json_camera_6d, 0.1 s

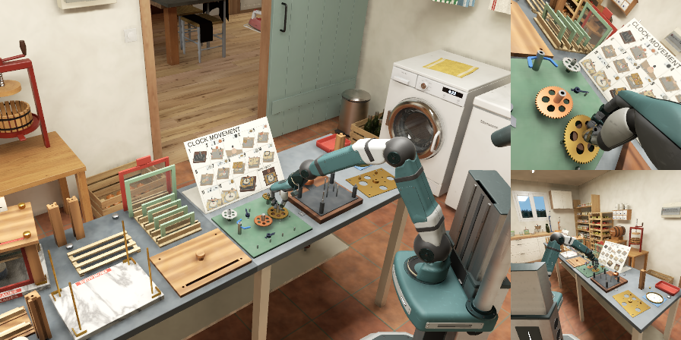R 91 143 1908, -3 85 53, -81 -33 48, 5, tips 15 36 124, 21 56 125, 4 56 126. Base. Camera 1186, 3 -85 -53
{"arm": {"position": [0.091, 0.143, 1.908], "rotation": [-0.580, 0.418, -0.699, -0.814, -0.330, 0.478], "gripper": 0.005, "thumb": [0.015, 0.036, 0.124], "index": [0.021, 0.056, 0.125], "middle": [0.004, 0.056, 0.126]}, "base": [0.000, 0.000, 0.000]}

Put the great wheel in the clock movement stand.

{"arm": {"position": [0.092, 0.132, 1.901], "rotation": [-0.580, 0.418, -0.699, -0.814, -0.330, 0.478], "gripper": 0.000, "thumb": [0.016, 0.045, 0.122], "index": [0.021, 0.051, 0.124], "middle": [0.005, 0.053, 0.124]}, "base": [0.000, 0.000, 0.000]}
